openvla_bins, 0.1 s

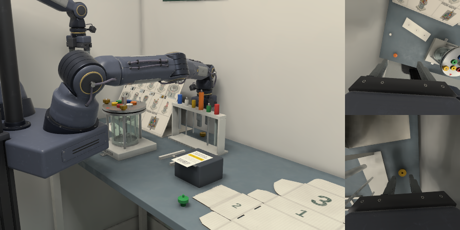R 136 35 1588, -1 96 27, 80 -16 58, 36. L -399 -220 1568, 0 96 28, 80 17 -58, 82. Base. Camera 1290, 0 -96 -27

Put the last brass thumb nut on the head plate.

128 136 130 128 128 128 82 128 128 128 128 128 128 190 128 128 128
